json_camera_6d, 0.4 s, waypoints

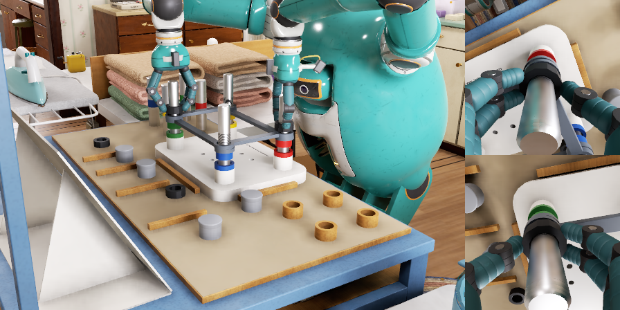R -141 -118 1374, 2 94 35, 91 -16 37, 32, tips 0 -25 145, 12 25 146, -12 25 146. L 112 -76 1250, 0 93 36, 7 36 -93, 33, tips 0 25 145, 12 -25 146, -12 -25 146. Base. Camera 516, 0 -94 -35
{"right": {"position": [-0.141, -0.118, 1.374], "rotation": [-0.405, -0.312, 0.860, 0.914, -0.159, 0.372], "gripper": 0.032, "thumb": [0.000, -0.025, 0.145], "index": [0.012, 0.025, 0.146], "middle": [-0.012, 0.025, 0.146]}, "left": {"position": [0.112, -0.076, 1.250], "rotation": [0.998, -0.022, 0.065, 0.068, 0.356, -0.932], "gripper": 0.033, "thumb": [0.000, 0.025, 0.145], "index": [0.012, -0.025, 0.146], "middle": [-0.012, -0.025, 0.146]}, "base": [0.000, 0.000, 0.000]}

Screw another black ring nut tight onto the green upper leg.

{"right": {"position": [-0.142, -0.118, 1.376], "rotation": [0.458, -0.303, 0.836, 0.889, 0.139, -0.437], "gripper": 0.017, "thumb": [0.000, -0.009, 0.140], "index": [0.012, 0.012, 0.142], "middle": [-0.012, 0.011, 0.142]}, "left": {"position": [0.111, -0.076, 1.251], "rotation": [0.822, 0.203, -0.532, -0.569, 0.295, -0.768], "gripper": 0.018, "thumb": [0.000, 0.010, 0.140], "index": [0.012, -0.013, 0.143], "middle": [-0.012, -0.013, 0.143]}, "base": [0.000, 0.000, 0.000]}
